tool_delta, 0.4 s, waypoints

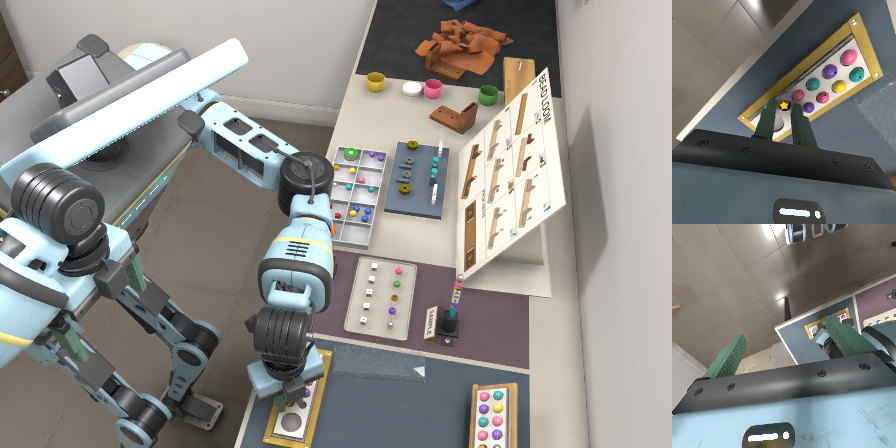R -291 694 478, 0 100 0, 42 0 91, 110. L -75 1003 521, 0 100 0, 91 0 42, 22. Base. Camera 1031, 0 73 68, 100 0 0

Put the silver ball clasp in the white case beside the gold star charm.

R500500500 L500500493500500500496 B500500500
